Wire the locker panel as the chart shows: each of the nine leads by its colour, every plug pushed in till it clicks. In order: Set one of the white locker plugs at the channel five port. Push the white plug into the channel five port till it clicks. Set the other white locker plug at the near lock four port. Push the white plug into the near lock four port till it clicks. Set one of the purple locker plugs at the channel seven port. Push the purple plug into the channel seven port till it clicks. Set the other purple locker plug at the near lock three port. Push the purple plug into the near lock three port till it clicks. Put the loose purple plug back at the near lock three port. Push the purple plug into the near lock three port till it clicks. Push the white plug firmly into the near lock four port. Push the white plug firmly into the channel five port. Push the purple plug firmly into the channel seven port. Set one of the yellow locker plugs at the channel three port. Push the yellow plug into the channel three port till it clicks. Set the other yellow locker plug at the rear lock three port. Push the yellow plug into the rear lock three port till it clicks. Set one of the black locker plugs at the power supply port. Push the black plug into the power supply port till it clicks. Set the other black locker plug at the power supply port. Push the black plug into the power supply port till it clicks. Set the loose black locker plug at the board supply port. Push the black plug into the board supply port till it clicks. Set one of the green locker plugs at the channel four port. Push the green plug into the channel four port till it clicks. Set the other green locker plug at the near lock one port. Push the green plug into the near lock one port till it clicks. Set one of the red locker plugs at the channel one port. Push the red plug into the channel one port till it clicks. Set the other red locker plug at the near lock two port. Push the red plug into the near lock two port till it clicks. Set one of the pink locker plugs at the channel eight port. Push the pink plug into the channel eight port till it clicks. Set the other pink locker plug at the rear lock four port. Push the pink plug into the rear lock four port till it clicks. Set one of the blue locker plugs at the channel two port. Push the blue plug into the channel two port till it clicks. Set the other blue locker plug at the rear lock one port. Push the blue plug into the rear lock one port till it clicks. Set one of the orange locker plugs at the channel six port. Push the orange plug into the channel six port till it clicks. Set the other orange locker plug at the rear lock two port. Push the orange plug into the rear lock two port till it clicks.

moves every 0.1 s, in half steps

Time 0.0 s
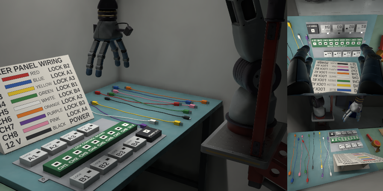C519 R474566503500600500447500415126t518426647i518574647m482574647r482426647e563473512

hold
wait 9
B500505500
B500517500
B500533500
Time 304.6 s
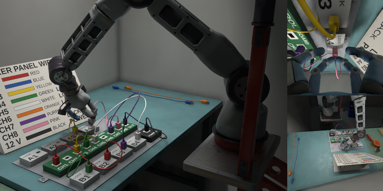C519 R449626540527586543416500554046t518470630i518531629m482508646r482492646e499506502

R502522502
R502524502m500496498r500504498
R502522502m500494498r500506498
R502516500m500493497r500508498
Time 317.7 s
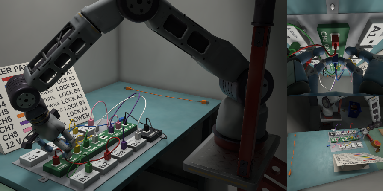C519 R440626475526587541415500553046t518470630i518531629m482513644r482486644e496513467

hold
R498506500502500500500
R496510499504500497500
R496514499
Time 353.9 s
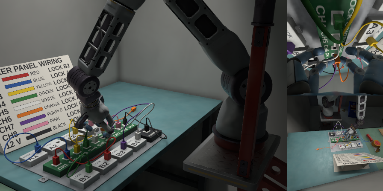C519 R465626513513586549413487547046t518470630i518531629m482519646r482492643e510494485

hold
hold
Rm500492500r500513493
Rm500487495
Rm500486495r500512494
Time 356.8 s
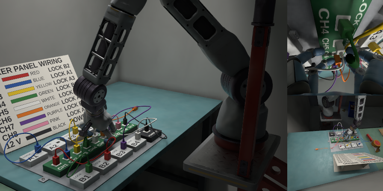C519 R466632513506585553411481541045t518470629i518531629m482523646r482490641e508496483

Rm500510500r500494498
Rm500502500r500491501
Rm500497500r500489502
Rm500494500r500489502
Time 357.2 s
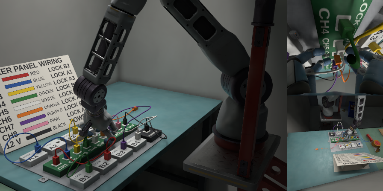C519 R466632513506585552411481541045t518470629i518531629m482526646r482480641e508496484

hold
Rr500496501
hold
Rt500500501
hold
R498502500502500500500
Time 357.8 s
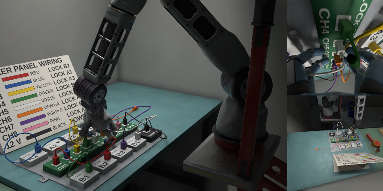C519 R466632513506585552411481541045t518470629i518531629m482523646r482474643e508496484

R496492503499500490500
R493480505495500480500
R493472505495502477500r500500501
R494472503495502477500m500501500r500501502
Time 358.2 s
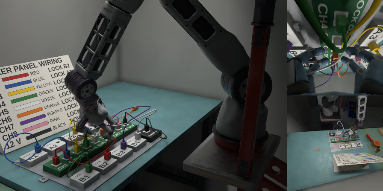C519 R465628514518585549409495542045t518470630i518531629m482523646r482474643e507496485

R496484501496500484500r500502502
R498494500r500502502
Rr500501502
hold
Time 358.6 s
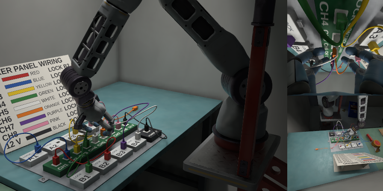C519 R465626514522585548409500541045t518470630i518531629m482524646r482476646e507497486

Rm500492501r500506502
Rm500493501
Rm500493501r500507501
Rm500491499r500509500
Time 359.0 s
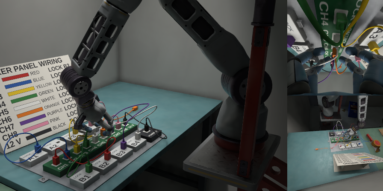C519 R465626514522585548409500541045t518470630i518531629m482517647r482482647e507497486

Rm500490499r500509499
Rm500490498r500510498
Rr500508498
hold
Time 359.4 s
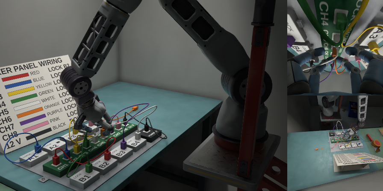C519 R465626514522585548409500542045t518470630i518531629m482509646r482489647e507497486

Rm500494498r500508498
Rm500492497r500511497
Rm500489496r500511496
Rm500488495r500513495
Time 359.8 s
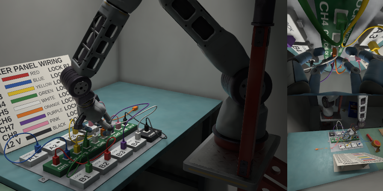C519 R465626514522585548409500542045t518470630i518531629m482509647r482490647e507497486

Rm500487494r500514494
R500502500m500486494
R500508502
R500516502
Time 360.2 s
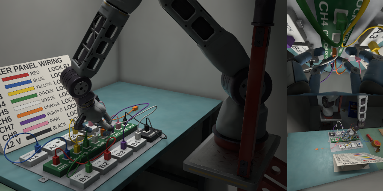C519 R465627514522585548409500542045t518470630i518531629m482509647r482490647e507497486

R500520502
R500522502m500495498r500507497
R500522502m500493497r500510495
Rm500490495r500513494
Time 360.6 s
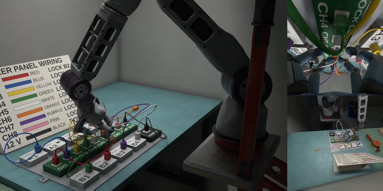C519 R465629514522584549409500542045t518470630i518531629m482509646r482489646e505498486

R500506500m500488494
R498498500m500487494r500513495
R498496500r500512495
R500498500
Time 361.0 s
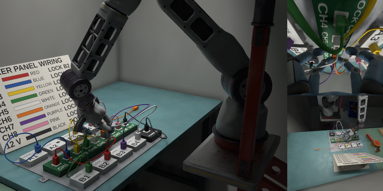C519 R465628514522585548409500542045t518470630i518531629m482508646r482489647e506498486

hold
Rm500496499r500509497
Rm500507500r500495499
Rm500506499r500494499
Rm500506499
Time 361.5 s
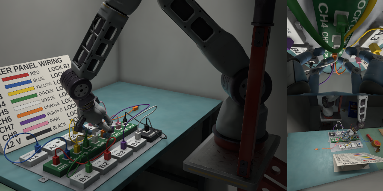C519 R465628514522585548409500542045t518470630i518531629m482510646r482488646e506498486

Rm500507499r500491500
Rm500507501r500495501
Rm500505501r500497501
Rr500500501
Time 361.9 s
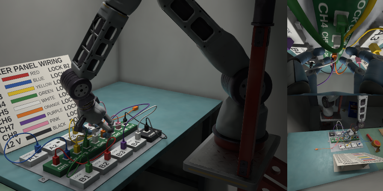C519 R465628514522585548409500542045t518470630i518531629m482518645r482480646e506498486

hold
Rm500500501
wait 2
R492478489
R485452478
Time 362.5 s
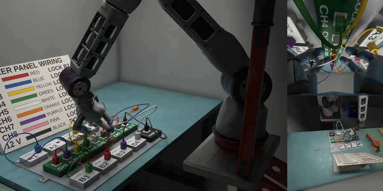C519 R464625512522585548409500541045t518470630i518531629m482520647r482480647e507497485

R474422471
R469402478500498498500
R473394506492486487500
R483400541484470472500
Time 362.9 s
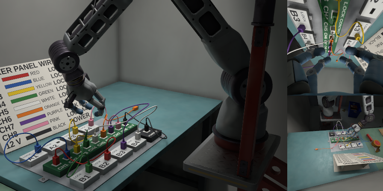C519 R458604511523585546406507534045t518470630i518531629m482520647r482480647e515490484

R499422567479458463500
R515442581476450455500
R526462587473444451500
R532474588471440450500
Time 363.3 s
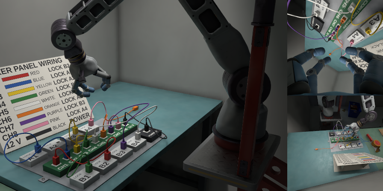C519 R462593528535584541409541493045t518470630i518531629m482520647r482480647e518487493

R534484588470438446500
R536490588470436444500
R536496588468434444500
R536500588468434444500
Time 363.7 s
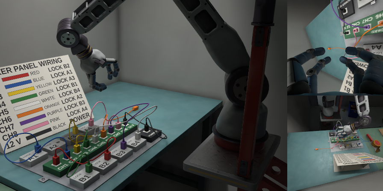C519 R470591547548577541447563443045t518470630i518531629m482520647r482480647e517489502

R534504586468434444500
R532508584468434444500
R530516587468434442500
R528522587468434444500
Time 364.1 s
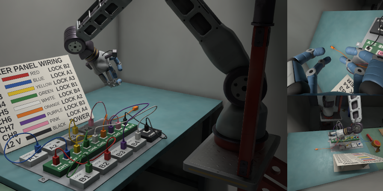C519 R477593567556566549509554417045t518470630i518531629m482520647r482480647e514494510

R526534587468434444500
R524546587468434444500
R524564586468434446500
R523578580471438450500
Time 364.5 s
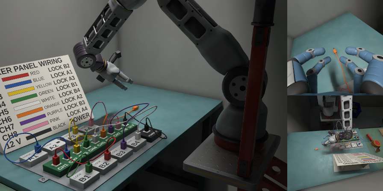C519 R483604586555557561564519426045t518470630i518531629m482520647r482480647e510500519

R520594568478452461500
R518602556486468474500
R515590538492484489500
R509566521498494498500
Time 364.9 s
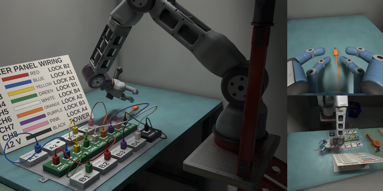C519 R487623597551554566579500439045t518470630i518531629m482520647r482480647e504511528

R505534509
hold
R500500500
hold
R500502500
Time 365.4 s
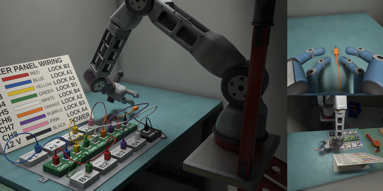C519 R487626597551554567579500439045t518470630i518531629m482520647r482480647e503514530

R509508507500496500500
R518516516498492500500
R526528527498490500500
R531536534500488500500
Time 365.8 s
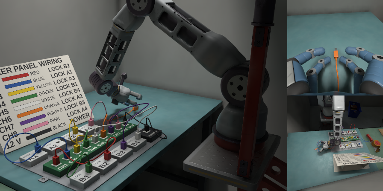C519 R491630602547555569583500444045t518470630i518531629m482520647r482480647e504514532

R526536529
R515528520
R505518509
R502506502
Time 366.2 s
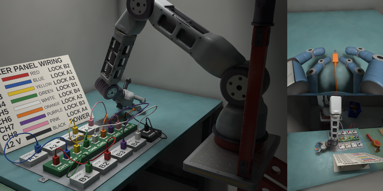C519 R494635605545555571584500446045t518470630i518531629m482519647r482480647e504518537

hold
hold
Rr500512497
Rr500514495
Rm500492500r500514495
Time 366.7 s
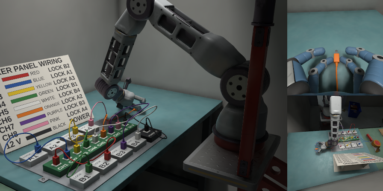C519 R494635605545555571584500446045t518470630i518531629m482519647r482490644e504518537

Rm500486495r500513494
Rr500513494
hold
Rm500488495
Rr500513494
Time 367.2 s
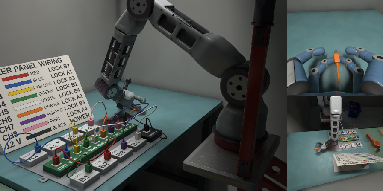C519 R494635605545555570584500446045t518470630i518531629m482518647r482491643e504518537

hold
hold
R501474496500500502500r500512494
R503444492503498504500
R503410481505494509500
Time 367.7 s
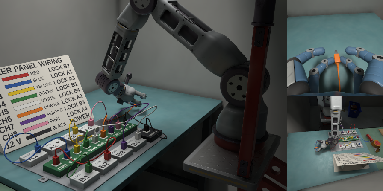C519 R494627604543555572585503447045t518470630i518531629m482519647r482492643e506513535

R502392471506492515500
R498380460506486525500
R494382454503480534500
R489384449502476540500
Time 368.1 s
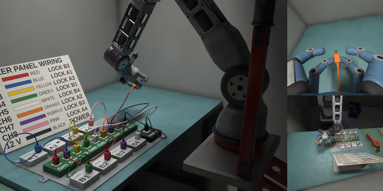C519 R493602595522559578588523458045t518470630i518531629m482519647r482492643e523490521

R482390444500472544500
R476396441498470547500
R471402439495470549500
R463410437489470550500
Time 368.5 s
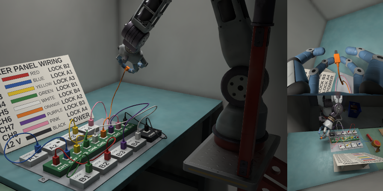C519 R486580582482562577581553476045t518470630i518531629m482519647r482492643e550473505

R456414433485468549500
R448420431477470550500
R443428425468476549500
R437438422460482544500
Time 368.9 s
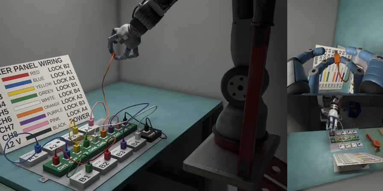C519 R474564566447561558562575478045t518470630i518531629m482519647r482492643e571468493

R430448421453484541500
R429460423450484535500
R433472425449486527500
R429482423448484517500
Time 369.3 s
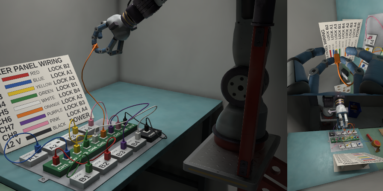C519 R460557550429562533548577458045t518470630i518531629m482519647r482492643e575467491

R422490416449480509500
R417506415452474501500
R415518415457470494500
R418540419462468485500
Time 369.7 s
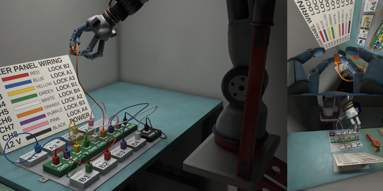C519 R442558528427568493559557442045t518470630i518531629m482519647r482492643e564469496

R425560424468466476500
R437584436472468470500
R449600451475472465500
R463614465479478463500
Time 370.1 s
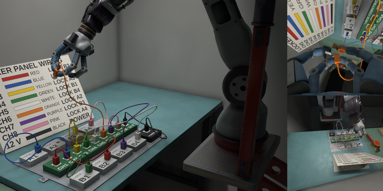C519 R430577514450579465581529449045t518470630i518531629m482519647r482492643e540477505

R474622475481484462500
R484624486485488466500
R491626491488492471500
R497624494491496477500
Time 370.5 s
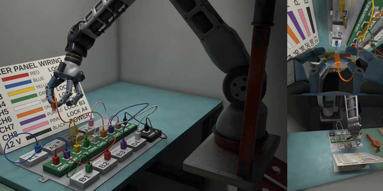C519 R428604511473584453589503454045t518470630i518531629m482519647r482492643e517491513

R502624498491500481500
R504608501494500485500
R503584504496500488500
R502550502497500492500
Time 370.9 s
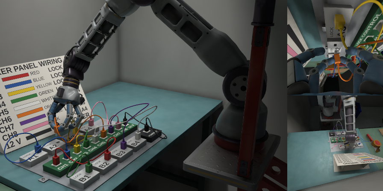C519 R429625511482584449588491454045t518470630i518531629m482519647r482492643e504505518

R502520502
hold
R500500500
hold
hold
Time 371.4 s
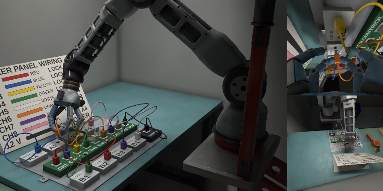C519 R429626511483584449588490454045t518470630i518531629m482519647r482492643e503507518

hold
Rm500494500r500507499
Rm500486495r500513493
hold
Rr500512493
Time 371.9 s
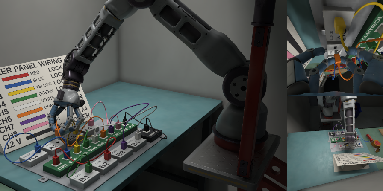C519 R429626511483584449588490454045t518470630i518531629m482520647r482493642e503507518

hold
Rr500511495
hold
hold
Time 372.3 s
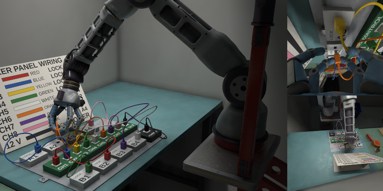C519 R429626511483584449588490454045t518470630i518531629m482519647r482493642e503507518

hold
R498504500493498493500
R496508503486494488500
R496510503488496489500
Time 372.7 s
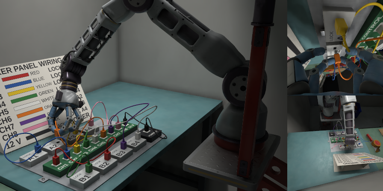C519 R429627511489582443589483457045t518470630i518531629m482519647r482493642e501511520

R498506500495498497500
R500508500
R500514500
R500516500
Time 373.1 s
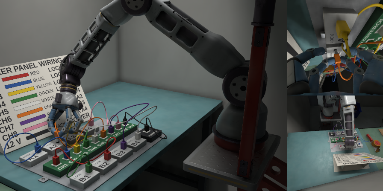C519 R429629511489581443589482458045t518470630i518531629m482519647r482493642e499513521

R500516500
R500516498
R500518498
R500516498
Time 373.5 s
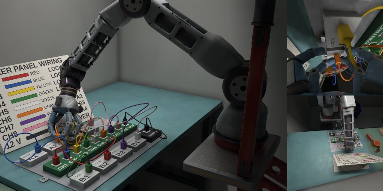C519 R429632511489581442589482458045t518470630i518531629m482520647r482494641e498515521

hold
hold
Rm500505500r500492501
Rm500508500r500493499
Rm500509500r500494499
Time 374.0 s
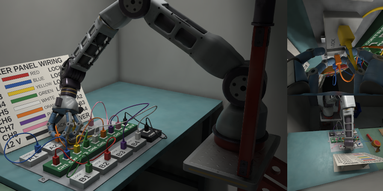C519 R429633511489581442589482458045t518470630i518531629m482523647r482490641e498515522

Rm500506500r500491501
Rm500499500r500487504
Rr500490504
Rm500496500r500494503
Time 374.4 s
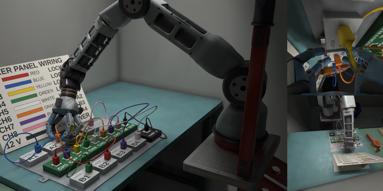C519 R429633510489581442589482458045t518470630i518531629m482527647r482479644e498515521

Rr500497503
Rr500498502
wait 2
R502486498503500510500
R506472497504500518500
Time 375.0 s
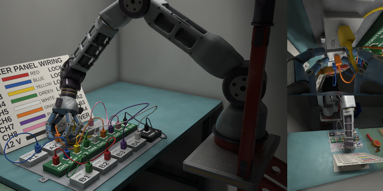C519 R429632510487581443589485457045t518470630i518531629m482525647r482476646e499514521

R507466495507500521500
R508472497507500519500
R506480497504500514500
hold
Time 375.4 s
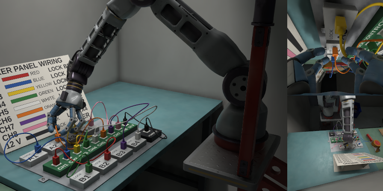C519 R430626510476581447590499457045t518470630i518531629m482525647r482476646e505506519

hold
hold
Rm500493501r500507501
hold
Rm500492500r500507501
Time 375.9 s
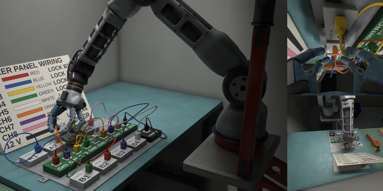C519 R430626510476581447590499457045t518470630i518531629m482521648r482480647e505506519

Rm500490499r500509499
Rm500490498r500510499
Rm500490498r500510498
Rr500507499
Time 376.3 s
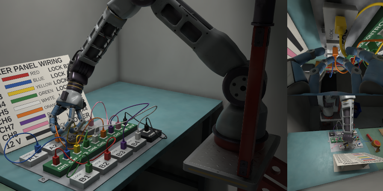C519 R430626510476581447590499457045t518470630i518531629m482510646r482490646e505506519

Rr500504499
Rm500495499r500506498
Rm500492498r500508497
Rm500490497r500511496
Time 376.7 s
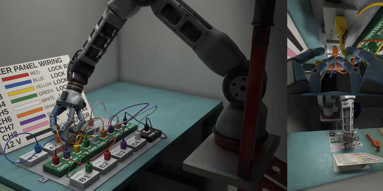C519 R430626510476581447590499457045t518470630i518531629m482508647r482491647e505506519

Rm500488496r500512495
Rm500487494r500513494
R498508498
R497516496
R497520496
